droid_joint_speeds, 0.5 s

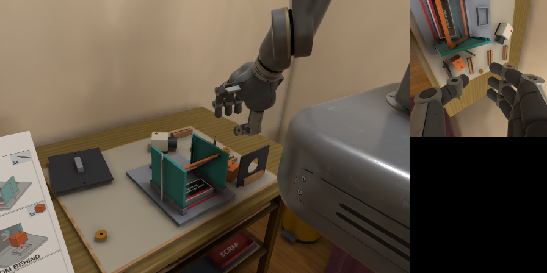R joints 45 34 29 145 28 -35 -28, 498 -124 217, 54 -13 -83, 83 -10 55, 37, tips 0 -31 176, 30 29 178, 0 29 178, -30 29 178. Torso joints 975. Base. Camera 19 363 504, 69 -57 -45, -61 -79 7

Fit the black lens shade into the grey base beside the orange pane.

[0.77, 0.17, 0.27, -0.43, -1.07, 1.45, -0.30, 0.76, 0.000, 0.000, 0.000, 0.000, 0.000, 0.000, 0.000, 0.000, 0.000, 0.000, 0.000, 0.000, 0.002, 0.000, 0.000, 0.000]
